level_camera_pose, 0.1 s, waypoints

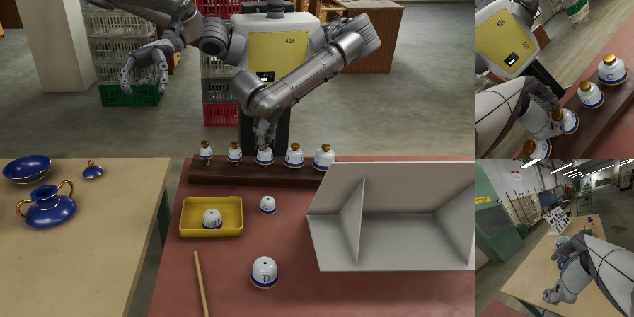R -236 323 860, 4 65 -76, -100 0 -5, 63, tips 12 11 134, 26 90 135, 7 91 135, -11 44 71. L 75 524 931, 0 100 -1, -34 -1 -94, 31, tips 15 -27 134, 26 -74 135, 7 -74 135, -11 -44 71. Base. Camera 1505, 0 53 85, 100 1 0
R441581465504565424400500495063t500500500i500500500m500500500r500500500 L519631483500600499466499406031t500500500i500500500m500500500r500500500 B500500500

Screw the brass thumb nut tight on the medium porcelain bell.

Rm500500501 L519631483500600500535500406032t500501500m500499500
